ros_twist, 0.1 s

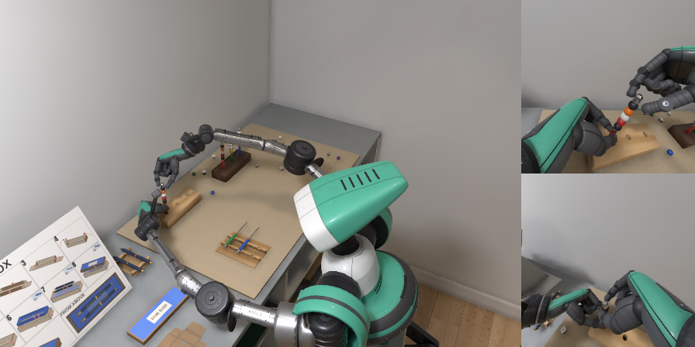R 747 -116 170, 1 59 -81, 100 -2 1, 9, tips 15 30 124, 15 64 126, 6 43 73, -10 39 63, -22 40 58. L 752 -101 76, -15 -84 -52, -98 18 0, 0, tips 16 -36 124, 16 -55 126, 7 -45 63, -10 -43 56, -22 -41 51. Base. Camera 10 905 1092, 29 -76 -58, -93 -36 1

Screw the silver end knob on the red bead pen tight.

right_twist: {linear: {x: 0.000, y: 0.000, z: 0.000}, angular: {x: 0.00, y: 0.00, z: 0.00}}
right_gripper: {position: 0.009}
right_thumb: {thumb_x: 0.000, thumb_y: 0.000, thumb_z: 0.000}
right_index: {index_x: 0.000, index_y: 0.000, index_z: 0.000}
right_middle: {middle_x: 0.000, middle_y: 0.000, middle_z: 0.000}
right_ring: {ring_x: 0.000, ring_y: 0.000, ring_z: 0.000}
right_little: {little_x: 0.000, little_y: 0.000, little_z: 0.000}
left_twist: {linear: {x: 0.000, y: 0.000, z: 0.000}, angular: {x: 0.00, y: 0.00, z: 0.00}}
left_gripper: {position: 0.000}
left_thumb: {thumb_x: 0.000, thumb_y: 0.000, thumb_z: 0.000}
left_index: {index_x: 0.000, index_y: 0.000, index_z: 0.000}
left_middle: {middle_x: 0.000, middle_y: 0.000, middle_z: 0.000}
left_ring: {ring_x: 0.000, ring_y: 0.000, ring_z: 0.000}
left_little: {little_x: 0.000, little_y: 0.000, little_z: 0.000}
cmd_vel: {linear: {x: 0.000, y: 0.000}, angular: {z: 0.00}}
